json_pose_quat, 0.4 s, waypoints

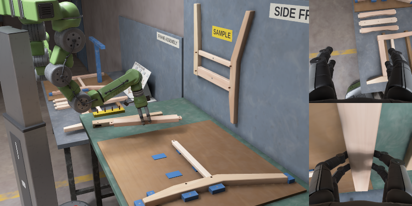R 437 -274 909, 18 -11 -98, 55 84 0, 49, tips 18 -31 146, 18 33 146, -18 33 146, -18 -31 146. L 329 689 1062, 22 43 -88, 89 -46 0, 126, tips 18 74 147, 18 -74 147, -18 -74 147, -18 74 147. Base. Camera -618 -1588 1646, 61 71 -36, 75 -66 -3
{"right": {"position": [0.437, -0.274, 0.909], "rotation": [0.104, 0.283, 0.953, -0.029], "gripper": 0.049, "thumb": [0.018, -0.031, 0.146], "index": [0.018, 0.033, 0.146], "middle": [-0.018, 0.033, 0.146], "ring": [-0.018, -0.031, 0.146]}, "left": {"position": [0.329, 0.689, 1.062], "rotation": [0.131, -0.828, -0.503, -0.211], "gripper": 0.126, "thumb": [0.018, 0.074, 0.147], "index": [0.018, -0.074, 0.147], "middle": [-0.018, -0.074, 0.147], "ring": [-0.018, 0.074, 0.147]}, "base": [0.000, 0.000, 0.000]}

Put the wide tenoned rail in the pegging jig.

{"right": {"position": [0.398, -0.386, 0.910], "rotation": [0.098, 0.483, 0.869, -0.054], "gripper": 0.034, "thumb": [0.019, 0.005, 0.129], "index": [0.018, -0.020, 0.118], "middle": [-0.018, -0.020, 0.117], "ring": [-0.018, 0.020, 0.118]}, "left": {"position": [0.328, 0.689, 1.063]}}
